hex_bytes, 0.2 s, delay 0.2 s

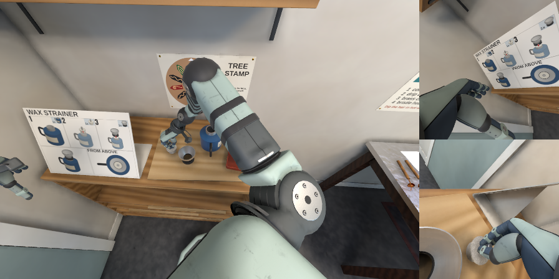R -186 603 419, 0 100 -1, -99 0 -15, 1, tips 14 31 104, 18 42 104, 3 48 106, -11 41 103. L -457 362 148, 0 100 0, 69 0 -72, 81, tips 13 10 103, 18 -89 104, 3 -89 105, -11 -90 102. Base. Head -44 52. Camera 660, 0 79 61, 100 0 0

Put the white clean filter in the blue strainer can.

8037FD745801801838FFF800800800800800800800800800800800800800800800800800800000800800800800800800800800800800800800800800800800800
